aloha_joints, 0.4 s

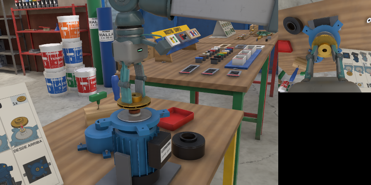R joints -12 98 168 168 0 -98 19, 820 167 247, 0 0 -100, 12 99 0, 40. Torso joints 613. Base. Camera 490 680 451, 50 -81 -31, -86 -51 -5
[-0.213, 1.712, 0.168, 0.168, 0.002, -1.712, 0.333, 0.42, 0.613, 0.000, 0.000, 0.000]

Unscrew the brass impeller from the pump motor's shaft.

[-0.214, 1.712, 0.168, 0.168, 0.001, -1.714, -0.745, 0.00, 0.613, 0.000, 0.000, 0.000]
